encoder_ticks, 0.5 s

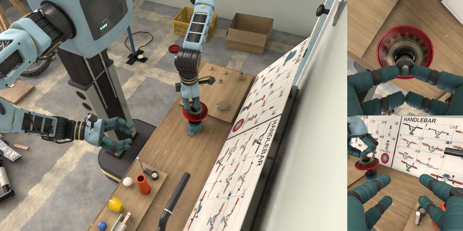R joints -48 116 -36 135 92 67 60, 320 -272 211, 82 47 -31, 50 -87 0, 39, tips 19 -28 131, 19 28 131, -19 28 131, -19 -28 131. L joints 79 11 -101 88 -101 76 27, 425 -26 155, 1 -1 -100, 61 -79 2, 13, tips 19 15 110, 19 -15 109, -19 -8 105, -19 8 105. Torso joints 821. Base. Camera 706 -572 905, -33 51 -80, 88 48 -7
1505,3366,1640,3583,3099,2809,2736,39,19,-28,131,19,28,131,-19,28,131,-19,-28,131,2945,2178,901,3051,894,2911,2354,13,19,15,110,19,-15,109,-19,-8,105,-19,8,105,821,0,0,2048

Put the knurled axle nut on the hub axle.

1505,3366,1639,3583,3099,2809,2737,39,19,-28,131,19,28,131,-19,28,131,-19,-29,131,2977,2216,865,3083,928,2882,1525,0,19,9,107,19,-6,103,-19,-8,105,-19,8,105,821,0,0,2048
